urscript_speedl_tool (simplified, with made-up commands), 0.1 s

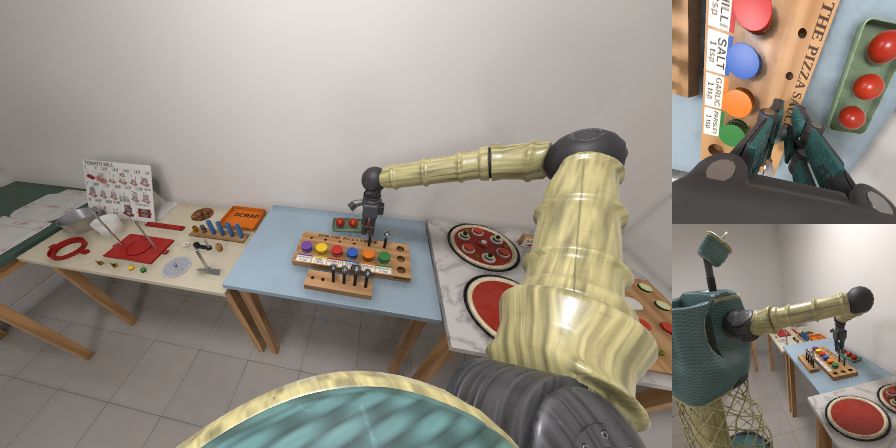R 129 622 674, 0 100 0, 18 0 98, 13. Base. Head -24 41. Camera 740, 0 66 75, 100 0 0

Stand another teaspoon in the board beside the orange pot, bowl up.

speedl(in_tool([0.000, 0.000, 0.000, 0.00, 0.00, 0.00]), a=5)
rq_move(239)
set_base([0.000, 0.000, 0.00])
set_head([0.00, 0.00])
